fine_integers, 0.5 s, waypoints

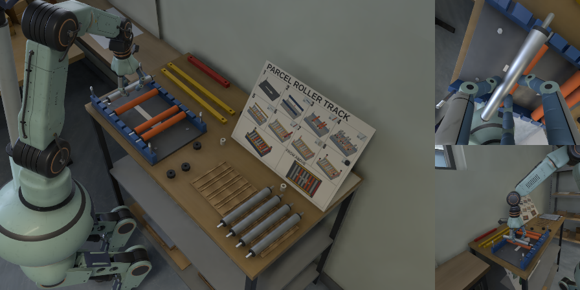R 296 276 92, 0 0 -100, 28 -96 0, 33, tips 0 -21 148, 23 14 147, -22 14 147. Base. Camera 83 -930 1108, 28 60 -75, 90 -43 0
29566,27565,9153,31070,4493,29,3318,0,-2113,14835,2254,1371,14716,-2210,1419,14686,0,0,0

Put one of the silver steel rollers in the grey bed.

29262,28967,6798,31167,4502,23,1822,0,-251,14013,2109,134,14400,-1911,-14,14321,-5,-15,0
